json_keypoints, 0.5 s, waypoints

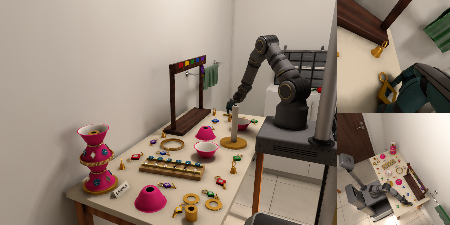R 416 -321 13, 1 -2 -100, 76 -65 2, 27, tips 12 11 105, 13 64 106, 5 37 62. Base. Camera 18 1214 537, 46 -83 -31, -88 -47 -3
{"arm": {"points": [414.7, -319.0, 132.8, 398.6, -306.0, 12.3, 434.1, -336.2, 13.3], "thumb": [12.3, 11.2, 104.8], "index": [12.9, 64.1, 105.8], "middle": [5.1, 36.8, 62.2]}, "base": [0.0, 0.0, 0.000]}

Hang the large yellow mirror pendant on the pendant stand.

{"arm": {"points": [413.9, -319.5, 130.6, 406.0, -312.1, 10.3, 427.5, -330.3, 11.0], "thumb": [13.2, 17.4, 104.9], "index": [13.0, 51.3, 105.9], "middle": [5.1, 36.9, 62.4]}, "base": [0.0, 0.1, 0.000]}
